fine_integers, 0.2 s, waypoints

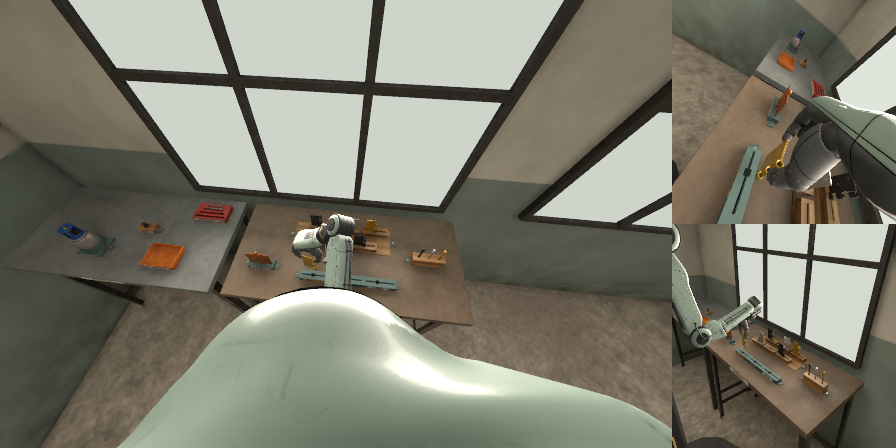R 502 22 991, -5 2 -100, 47 88 0, 34, tips 19 18 148, 19 90 150, 8 54 76, -14 51 67. Base. Camera 101 -14 1795, 55 -11 -83, -19 -98 0
50181,2182,99084,-7513,-29995,-149,3427,1938,1842,14849,1911,8997,14978,783,5361,7628,-1424,5146,6721,0,0,0

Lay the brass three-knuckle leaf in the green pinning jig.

48937,3218,98465,-5158,-30341,-56,1910,1841,2641,14749,2108,8197,14878,783,5312,7656,-1427,5149,6712,-20,0,4
